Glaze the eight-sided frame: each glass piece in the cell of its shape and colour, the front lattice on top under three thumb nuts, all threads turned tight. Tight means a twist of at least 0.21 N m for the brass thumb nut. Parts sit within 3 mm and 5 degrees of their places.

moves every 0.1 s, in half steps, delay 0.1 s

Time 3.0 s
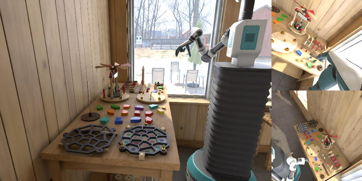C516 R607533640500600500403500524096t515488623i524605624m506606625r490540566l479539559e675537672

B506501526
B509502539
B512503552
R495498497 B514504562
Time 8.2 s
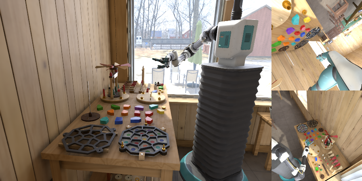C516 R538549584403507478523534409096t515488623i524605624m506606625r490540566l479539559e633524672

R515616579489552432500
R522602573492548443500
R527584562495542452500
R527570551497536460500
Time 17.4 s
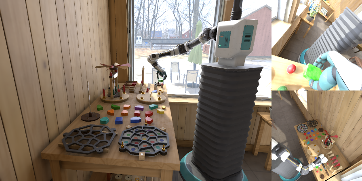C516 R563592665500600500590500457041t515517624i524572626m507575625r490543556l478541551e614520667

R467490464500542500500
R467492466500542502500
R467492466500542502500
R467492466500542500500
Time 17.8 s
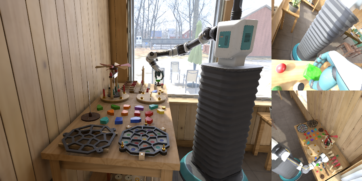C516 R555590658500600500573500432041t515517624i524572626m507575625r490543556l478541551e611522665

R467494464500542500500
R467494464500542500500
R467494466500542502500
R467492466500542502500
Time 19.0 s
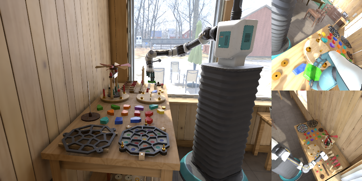C516 R536589640500600500502500400041t515517624i524572626m507575625r490543556l478541551e610524663

R467494466500542502500
R469492464500542502500
R469494466500542500500
R471494467500542500500
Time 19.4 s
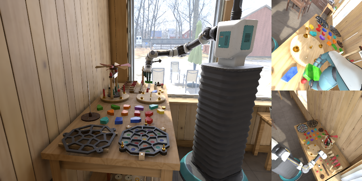C516 R530588634500600500475500403041t515517624i524572626m507575625r490543556l478541551e611525663

R471496467500544500500
R474494470502542500500
R480496471502542500500
R483496474500542502500
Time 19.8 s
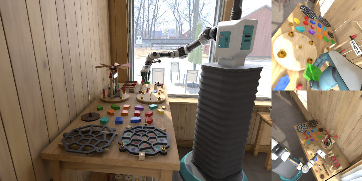C516 R524588628501600501449501414041t515517624i524572626m507575625r490543556l478541551e612528662

R487498477500542502500
R491498477500542502500
R495500478500544500500
R498500481500544500500t502515498i498492498
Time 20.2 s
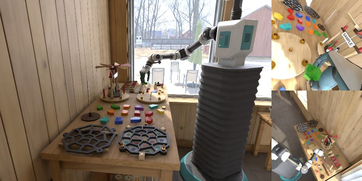C516 R521588624500600500428500431041t515517624i524572626m507575625r490543556l478541551e615532661

R502502484500542500500
R505502485500542500500
R507502487500542500500
R509502488500544500500
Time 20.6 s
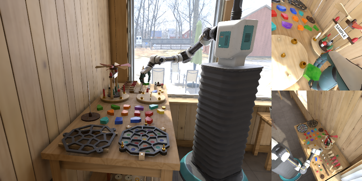C516 R521589621500600500411500454041t516517624i523571625m507574625r490543556l478541551e618538658

R509502488502542502500
R507502487502542502500
R507504487500540500500
R507512489500536500500
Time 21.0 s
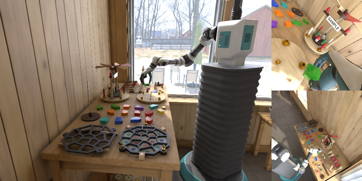C516 R523591619500600500401500483041t516517624i523571625m507574625r490543556l478541551e623547651

R507522489500528500500
R506524493502518500500t500516497
hold
hold
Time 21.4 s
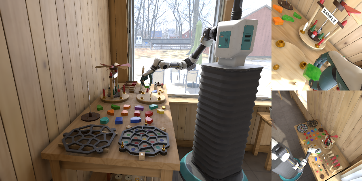C516 R524595618500600500400500497041t516517624i523571625m507574625r490543556l478541551e625553645

hold
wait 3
R500498498
hold
hold
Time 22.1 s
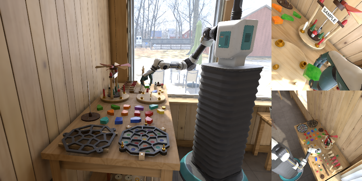C516 R524595618500600501400500497041t516517624i523571625m507574625r490543556l478541551e625553644

R500496498
Rt500515497i500493498
hold
R500496498 B501500503
B504500510
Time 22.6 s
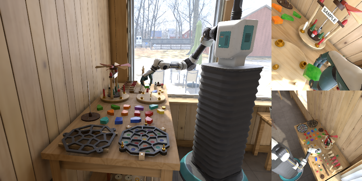C516 R523595618500600501400500496041t515517624i524571625m507574625r490543556l478541551e624553644

B509501522
B514501534
B518501545
B522502555
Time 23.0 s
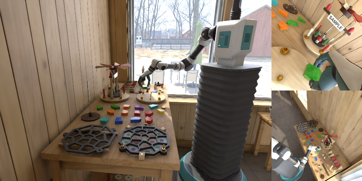C516 R516595606499600500401499489041t515517624i524571625m507574625r490543556l478541551e617553640

B526503564
B528503570
B530503576
B531504580
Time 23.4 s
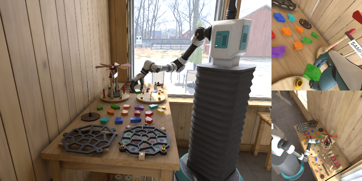C516 R498595565499600500405500468041t515517624i524571625m507574625r490543556l478541551e588553619

B532504581
B532504581
B532504580
B530504576
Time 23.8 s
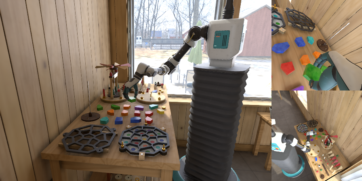C516 R490595524499600500414500449041t515517624i524571625m507574625r490543556l478541551e570553599

B528503571
B525502563
B522502554
B518502544
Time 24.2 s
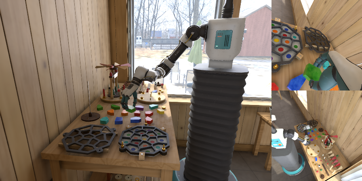C516 R491595484499600501425500433041t515517624i524571625m507574625r490543556l478541551e553553571

B513501534
B508501522
hold
hold
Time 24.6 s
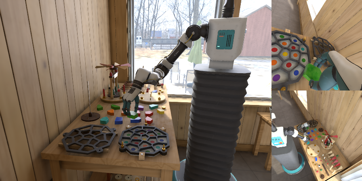C516 R494595466499600501432500427041t515517624i524571625m507574625r490543556l478541551e547553557

hold
hold
hold
hold
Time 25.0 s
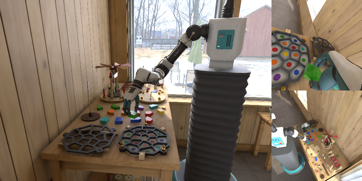C516 R494595467499600500431500427041t515517624i524571625m507574625r490543556l478541551e547553556

R499500494500508500500
R500502490500516500500
R498506483500526500500
R497508479500532500500
